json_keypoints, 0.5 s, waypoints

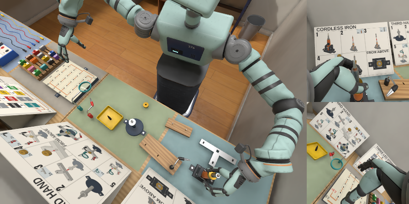R 442 -420 238, 0 0 -100, 98 -21 0, 81, tips 13 -10 103, 18 89 104, 3 90 105. L 663 271 134, 6 -64 -76, -100 -10 0, 30, tips 14 -17 104, 20 -59 105, 6 -60 105. Base. Camera 719 96 694, -40 -20 -90, -42 91 -2
{"right": {"points": [441.8, -420.5, 358.4, 392.6, -409.9, 238.5, 491.0, -430.6, 238.4], "thumb": [12.6, -10.3, 103.3], "index": [17.8, 89.0, 104.3], "middle": [3.4, 89.6, 105.3]}, "left": {"points": [655.8, 348.1, 225.6, 638.5, 268.6, 134.0, 687.9, 273.3, 134.0], "thumb": [13.5, -17.2, 104.4], "index": [20.2, -58.7, 104.8], "middle": [5.6, -60.0, 105.2]}, "base": [0.0, 0.0, 0.000]}

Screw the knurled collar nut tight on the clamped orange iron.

{"right": {"points": [443.7, -419.3, 358.1, 394.3, -408.7, 238.2, 492.7, -429.4, 238.0]}, "left": {"points": [633.1, 384.0, 223.9, 617.5, 304.8, 132.1, 664.2, 309.4, 132.2], "thumb": [11.2, -21.0, 103.9], "index": [20.2, -59.5, 104.8]}, "base": [0.2, 0.1, 0.000]}
